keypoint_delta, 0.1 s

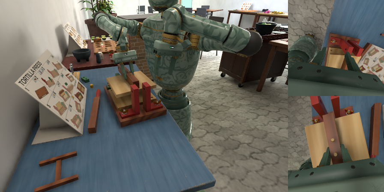R -85 337 768, 18 91 -37, -92 2 -40, 30. L 74 271 655, -18 98 -8, -90 -20 -38, 60. Base. Camera 483, -2 51 86, 100 3 0

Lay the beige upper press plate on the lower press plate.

R490500497506497502525502510 L500500500 B500500500
